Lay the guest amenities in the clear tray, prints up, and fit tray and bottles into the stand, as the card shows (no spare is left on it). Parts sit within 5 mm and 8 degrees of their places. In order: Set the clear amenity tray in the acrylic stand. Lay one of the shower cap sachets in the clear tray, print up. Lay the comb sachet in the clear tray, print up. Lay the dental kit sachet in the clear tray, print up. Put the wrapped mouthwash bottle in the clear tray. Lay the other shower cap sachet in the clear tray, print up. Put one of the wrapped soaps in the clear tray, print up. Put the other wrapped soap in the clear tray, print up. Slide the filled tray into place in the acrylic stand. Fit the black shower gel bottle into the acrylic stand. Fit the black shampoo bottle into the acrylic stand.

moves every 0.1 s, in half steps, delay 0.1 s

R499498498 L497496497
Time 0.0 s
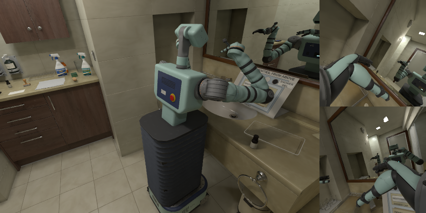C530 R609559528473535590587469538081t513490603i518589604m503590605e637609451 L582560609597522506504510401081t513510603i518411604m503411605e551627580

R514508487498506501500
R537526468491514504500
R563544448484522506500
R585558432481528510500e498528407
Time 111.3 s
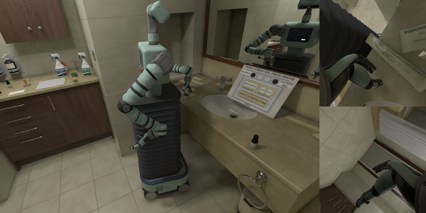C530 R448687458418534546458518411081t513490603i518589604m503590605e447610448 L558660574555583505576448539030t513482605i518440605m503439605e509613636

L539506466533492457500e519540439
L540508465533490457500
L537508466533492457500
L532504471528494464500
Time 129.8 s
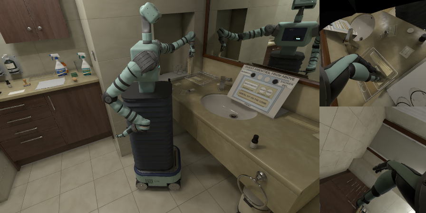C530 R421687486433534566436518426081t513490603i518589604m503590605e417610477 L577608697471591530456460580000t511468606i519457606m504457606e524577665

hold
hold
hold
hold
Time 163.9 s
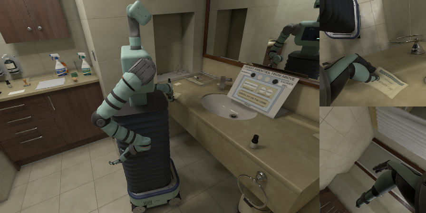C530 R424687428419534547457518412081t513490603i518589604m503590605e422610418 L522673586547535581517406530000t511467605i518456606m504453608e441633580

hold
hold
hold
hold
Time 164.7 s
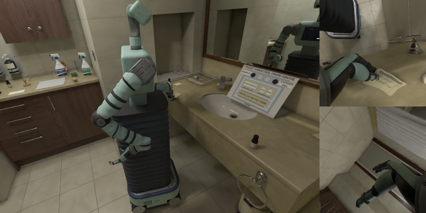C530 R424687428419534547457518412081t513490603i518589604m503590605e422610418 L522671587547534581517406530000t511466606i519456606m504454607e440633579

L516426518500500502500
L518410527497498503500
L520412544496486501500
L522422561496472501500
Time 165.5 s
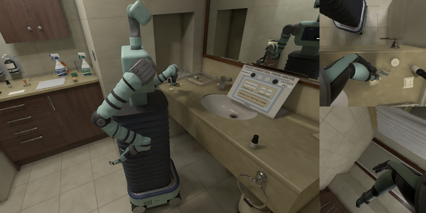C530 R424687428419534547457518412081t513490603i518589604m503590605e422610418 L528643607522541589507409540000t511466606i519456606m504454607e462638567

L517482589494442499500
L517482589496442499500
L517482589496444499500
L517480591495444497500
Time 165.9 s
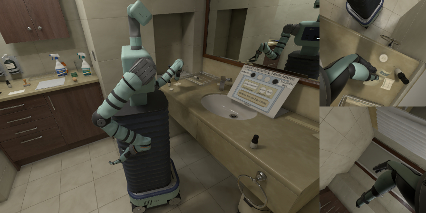C530 R424687428419534547457518412081t513490603i518589604m503590605e422610418 L531640627483545587488411544000t511466606i519456606m504454607e484633569

L515480590495444497500
L514480592494444499500
L516480593494444499500
L515480590497446497500
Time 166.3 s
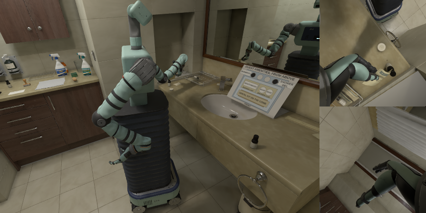C530 R424687428419534547457518412081t513490603i518589604m503590605e422610418 L533637647448550570469413539000t511466606i519456606m504454607e502620582

L512482577497454497500
L508486560497466497500
L502490532499480496500
L498492510
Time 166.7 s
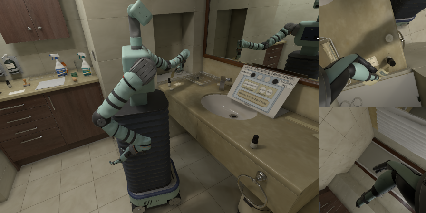C530 R424687428419534547457518412081t513490603i518589604m503590605e422610418 L535634663428552546457415529000t510466606i519456606m504454607e510599600

hold
L500496498
hold
hold
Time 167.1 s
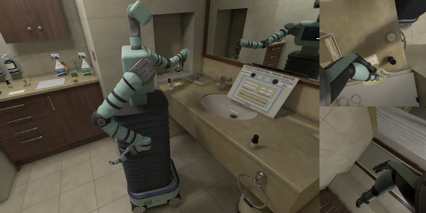C530 R424687428419534547457518412081t513490603i518589604m503590605e422610418 L535634664427553544455415528000t510466606i519457606m504454607e509597602

B500505493
B501516481
B502527467
B502537454
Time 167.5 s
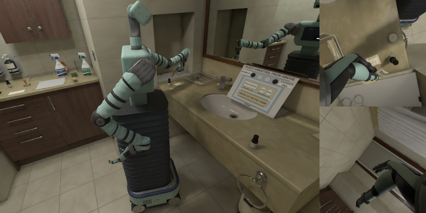C530 R422687431420534549454519413081t513490603i518589604m503590605e420610422 L539632664429553546455415528000t510466606i519457606m504454607e512597603

B503546444
B504553436
B505557431
B505558429
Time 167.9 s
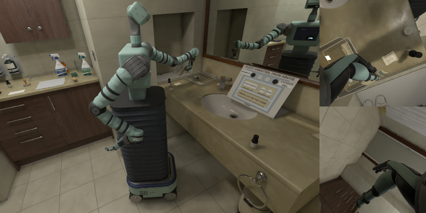C530 R410687460429534562440518422081t513490603i518589604m503590605e407610450 L564633670437553557460415536000t510466606i519457606m504454607e527597614

B505556431
B505553435
B504547443
B503539453
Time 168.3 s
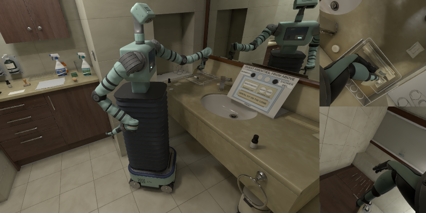C530 R402687497444534575425518436081t513490603i518589604m503590605e397610488 L598634670451553569469415543000t510466606i519457606m504454607e550597622

B502528465
B501517479
hold
hold
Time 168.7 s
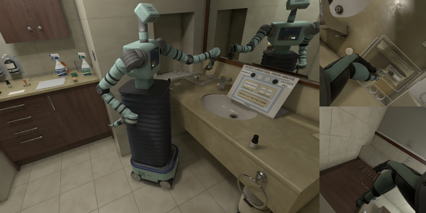C530 R402687517452534581419518445081t513490603i518589604m503590605e395610509 L616634668459553574474415547000t511466606i519457606m504455607e562598624

hold
hold
hold
hold
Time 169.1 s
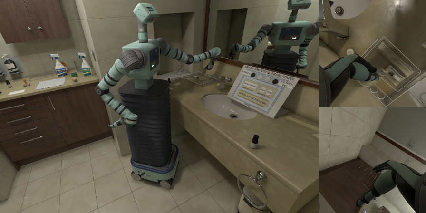C530 R401687516453534581419518445081t513490603i518589604m503590605e395610509 L615633666459553574474415546000t511466606i519456606m504455607e562597625

hold
hold
hold
L497500497
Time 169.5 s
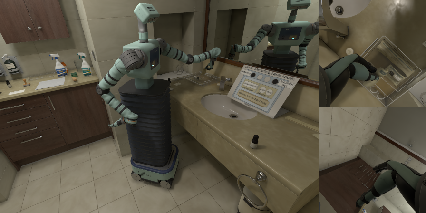C530 R402687517452534581419518445081t513490603i518589604m503590605e395610509 L615634667459553574474415547000t511466606i519456606m504455607e562597625

L496534499
L494560500
L496544501
hold
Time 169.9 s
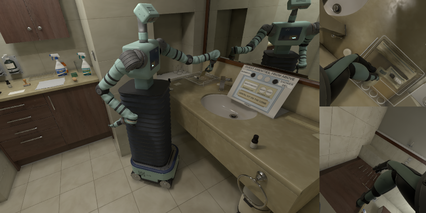C530 R402687517453534581419518445081t513490603i518589604m503590605e395610509 L615641667459553574474415546000t511466606i519456606m504455607e561599626

hold
hold
hold
hold
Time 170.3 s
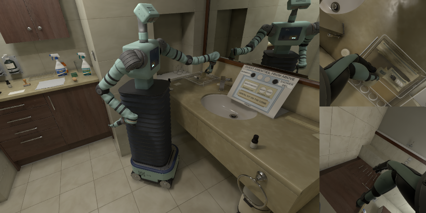C530 R402687517453534581419518445081t513490603i518589604m503590605e395610509 L615643667459553574474415546000t511466606i519456606m504455607e560599626

L498496500
L496494499
hold
hold
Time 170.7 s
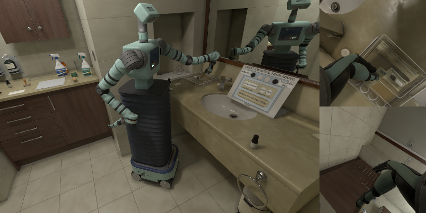C530 R402687517452534581419518445081t513490603i518589604m503590605e395610509 L614643667459553574474415546000t511466606i519456606m504455607e560600626

hold
hold
L500496498
L501504496
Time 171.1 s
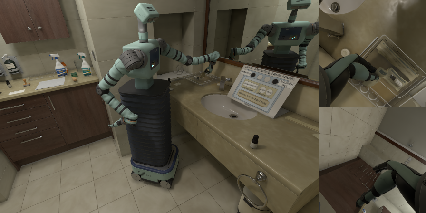C530 R402687517453534581419518445081t513490603i518589604m503590605e395610509 L614643667459553574474415546000t511466606i519456606m504455607e560600626

L500516494
L498528493
L498538491
L501540488497500497500
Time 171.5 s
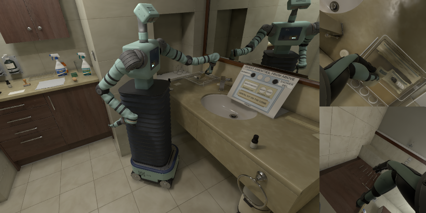C530 R402687517453534581419518445081t513490603i518589604m503590605e395610509 L614647666459553574474415546000t511466606i519456606m504455607e560600626

L504534484491500494500
L504526483487500493500
L506518485485500492500
L504510491489500493500
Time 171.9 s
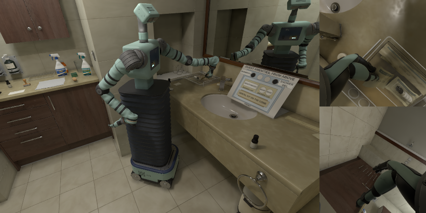C530 R402687517453534581419518445081t513490603i518589604m503590605e395610509 L615655663460558571472419551000t511466606i519456606m504455607e560601627

L501502496
hold
hold
L499496498499500498500
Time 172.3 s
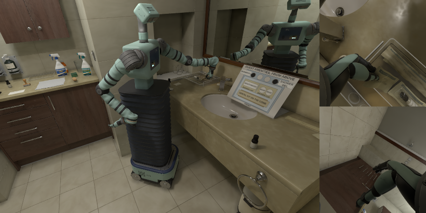C530 R402687517453534581419518445081t513490603i518589604m503590605e395610509 L616657662462563568469422555000t511466606i519456606m504456606e559601627

L499496498489500493500t502495498i499504499m500500499
L499498498476502488500t502506500i500493501m500491500
L498498500466502481500t502517499i499483500m500483500
L498500501460500478500t502519499i499479500m500481500
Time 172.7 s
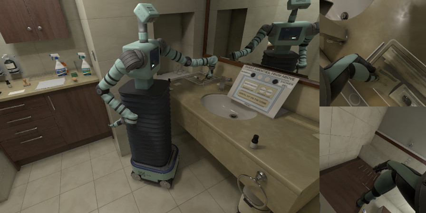C530 R402687517452534581419518445081t513490603i518589604m503590605e395610509 L616658661466571562466429562000t511467605i518456606m504454606e557603628

L498500501457500475500m500487499
L500500502455500474500i500491498
L500500502457500475500
L498500500457500475500
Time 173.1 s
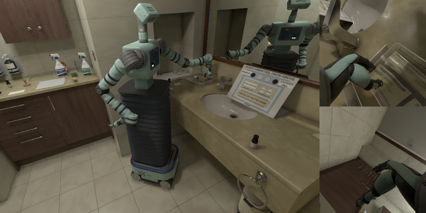C530 R402687517453534581419518445081t513490603i518589604m503590605e395610509 L616659661481592535456460580036t513484604i517436606m504436605e554607632

L498494500456500477500
L498486501463500476500
L491478510484500471500
L484470523507500465500
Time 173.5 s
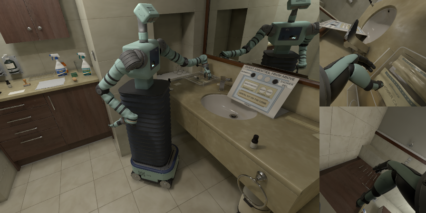C530 R402687517453534581419518445081t513490603i518589604m503590605e395610509 L617659660499600504451496587038t513486604i518435605m504435605e551606637

L478474530518500459500
L477482534521498458500
L480486530517498463500
L484490523513500472500
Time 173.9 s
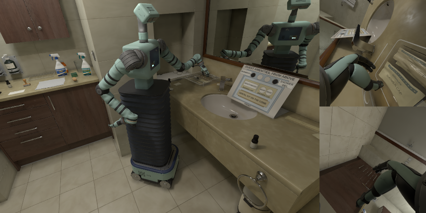C530 R402687517452534581419518445081t513490603i518589604m503590605e395610509 L614653667529595513451503587038t513486604i518435605m504435605e542618632

L491494510508500483500
L498498501503500495500
L500498498
hold
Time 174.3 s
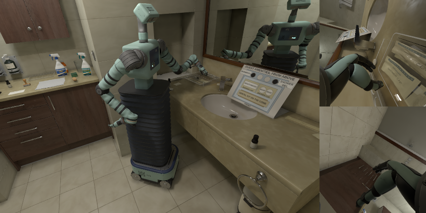C530 R401687517453534581419518445081t513490603i518589604m503590605e395610509 L612652671542589519451504587038t513486604i518435605m504435605e538622631

hold
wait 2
L500498498
L501500496
hold
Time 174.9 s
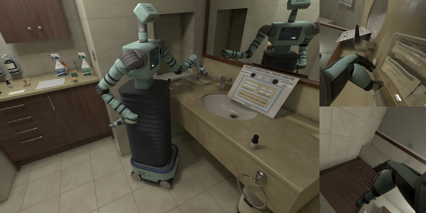C530 R402687517453534581419518445081t513490603i518589604m503590605e395610509 L612652671542589519451504587038t513486604i518435605m504435605e538622631

hold
L500496498
hold
L500498498
L500512498
L501530496500498500500
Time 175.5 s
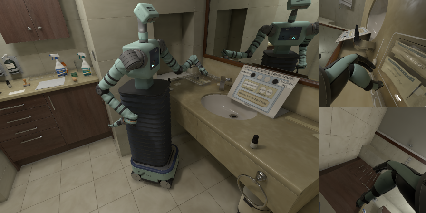C530 R402687517453534581419518445081t513490603i518589604m503590605e395610509 L612653670542589519451504587038t513486604i518435605m504435605e538622631

L503544495499498498500
L503550495499498498500e497504497
L503546495498496500500
L503536495
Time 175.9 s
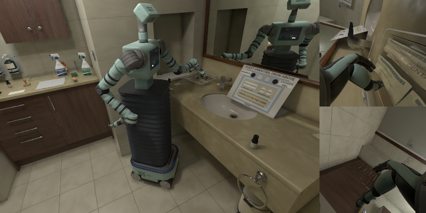C530 R402687517453534581419518445081t513490603i518589604m503590605e395610509 L613664670542589518450506586038t513486604i518435605m504435605e537623631

L500524498
L498514500
L495506503500502498500
L495498505500506500500
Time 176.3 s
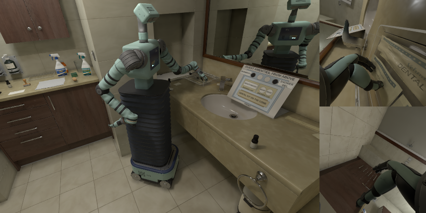C530 R402687517453534581419518445081t513490603i518589604m503590605e395610509 L613669670542589518449506586038t513486604i518435605m504435605e536623631

L497488503
L500474500
L499452498502500500500
L499432498
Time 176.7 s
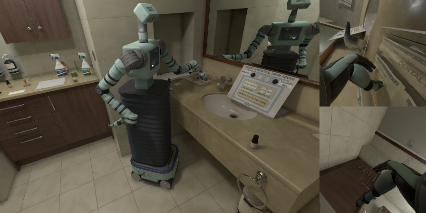C530 R402687517453534581419518445081t513490603i518589604m503590605e395610509 L612666670542589517451506587038t513486604i518435605m504435605e536623632

L499432498502500500500e513494489
L500444498504500501500
L501466496
L500488498
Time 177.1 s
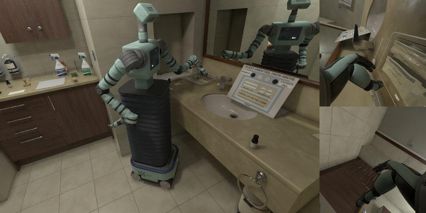C530 R402687517453534581419518445081t513490603i518589604m503590605e395610509 L612653670542589520451504587038t513486604i518435605m504435605e538622630

hold
hold
hold
L516492485498488501500t500506500i500495500m500495500
L535488474495474505500t500511500i500489500m500489500
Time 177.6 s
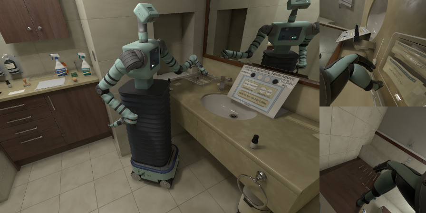C530 R402687517453534581419518445081t513490603i518589604m503590605e395610509 L612653670542589519451504587038t513486604i518435605m504435605e538622630

L552490464493462504500
L563492456493454504500t500507500
L567494453492450506500i500498500
L567496453492450506500e531484450
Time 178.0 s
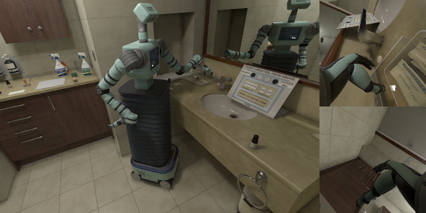C530 R402687517453534581419518445081t513490603i518589604m503590605e395610509 L623651664532591525429506571058t513496604i518425605m504425605e542621622

L567496453492450506500e535478451
L567498455490450506500e535474459
L563508456493450504500e532472469
L555518462493450504500
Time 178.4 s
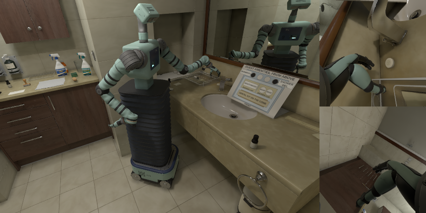C530 R402687517452534581419518445081t513490603i518589604m503590605e395610509 L637652654517595527408505539060t513497604i518424605m504424605e550616613

L542526471495458503500
L527528482495470503500
L513516489498484501500
L503504497500494500500
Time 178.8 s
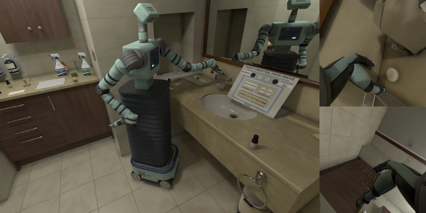C530 R402687517452534581419518445081t513490603i518589604m503590605e395610509 L646658648505596526400503508060t513497604i518424605m504424605e555610611

hold
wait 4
L498496500
hold
hold
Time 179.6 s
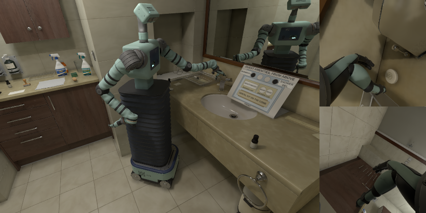C530 R402687517453534581419518445081t513490603i518589604m503590605e395610509 L647658647504597526400503506060t513497604i518424605m504424605e556610611

L495510495
L494524490
L495532488
L494534490
